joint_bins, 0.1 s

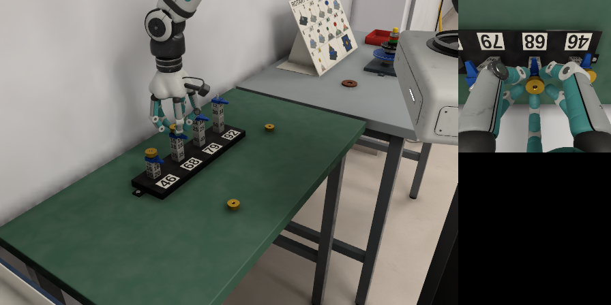R joints 9 54 87 -1 39 -23, 637 -110 117, 0 0 -100, 97 25 0, 33, tips 0 -25 146, 23 -8 146, 14 20 146, -14 20 147, -24 -8 146. Torso joints 870. Base. Camera 295 741 599, 20 -83 -53, -97 -22 -2

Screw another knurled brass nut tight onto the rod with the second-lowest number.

127 128 129 126 127 91 53 128 128 128 128 128 128 128 128 128 128 128 128 128 128 128 128 128 128 128
